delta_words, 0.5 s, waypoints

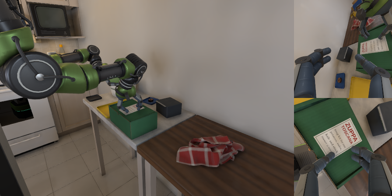R -79 319 679, 17 91 39, 95 -26 19, 41, tips 0 -29 145, 12 28 147, -12 29 147. L -146 199 823, 91 31 -26, -40 77 -49, 60, tips 0 39 146, 12 -38 147, -12 -38 146. Base. Camera 436, -1 36 93, 100 2 0

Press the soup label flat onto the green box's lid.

R left 2 up 85 near 2 tipaway 0 open 21t500489500i500510500m500509500 L right 0 open 1t500500500i500499500m500500501 B500500500
